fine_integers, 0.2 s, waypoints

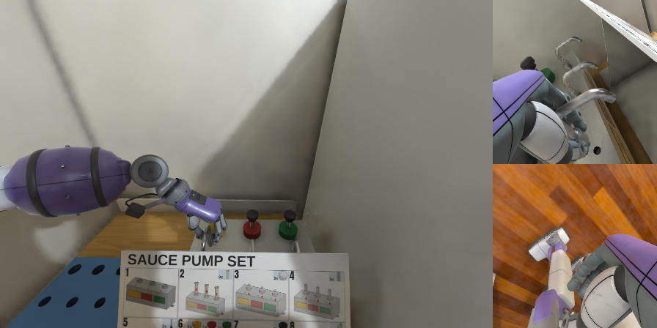R -29 -214 472, 75 43 -51, -60 12 -79, 30, tips 15 25 124, 21 69 125, 4 69 126, -12 70 122. L 453 170 965, 0 -2 -100, -24 97 -2, 8, tips 15 -35 124, 24 -59 125, 6 -58 125, -10 -43 56. Base. Camera 181 18 1328, 88 17 -45, 20 -98 0
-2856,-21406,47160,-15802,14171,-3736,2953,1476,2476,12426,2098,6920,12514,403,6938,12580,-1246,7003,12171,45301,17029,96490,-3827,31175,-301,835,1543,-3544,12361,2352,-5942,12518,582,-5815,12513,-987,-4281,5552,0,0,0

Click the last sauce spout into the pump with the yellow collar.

-2865,-21423,47144,-15800,14171,-3736,2961,1460,2452,12430,2096,6907,12484,404,6940,12584,-1248,7035,12176,45305,17163,94730,-3754,31156,-506,0,1743,-5827,11453,2110,-4645,12013,587,-4615,11906,-985,-4284,5544,20,25,-4
